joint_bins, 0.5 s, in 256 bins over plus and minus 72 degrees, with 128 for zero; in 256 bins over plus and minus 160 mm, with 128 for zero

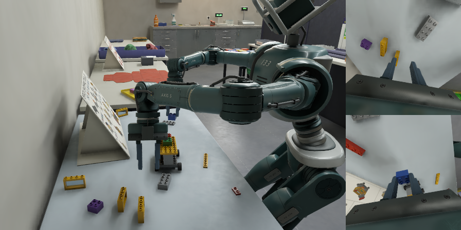R joints 89 35 -90 100 -83 71 -22, 463 -58 109, 2 34 -94, -100 7 1, 30. L joints 103 56 -108 96 84 -97 -39, 466 373 112, -7 33 -94, -98 -22 -1, 37. Torso joints 296. Base. Camera 292 1053 533, 14 -92 -36, -99 -15 0

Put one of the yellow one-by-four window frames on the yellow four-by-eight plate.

131 92 131 105 131 132 127 0 124 135 121 116 122 140 112 86 128 128 128 128
